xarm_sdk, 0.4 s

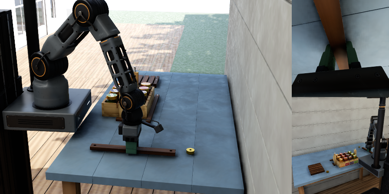R 410 -184 819, 0 0 -100, -6 -100 0, 27. Base. Camera 562 -1474 1492, -8 94 -34, 100 8 1
arm.set_servo_cartesian([410.2, -183.7, 818.9, 180.0, 0.2, -3.2])
arm.set_gripper_position(248)
base.move(0.0, 0.0, 0.0)

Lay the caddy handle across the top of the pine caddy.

arm.set_servo_cartesian([402.6, -134.5, 877.7, 179.9, 0.0, 8.9])
arm.set_gripper_position(174)
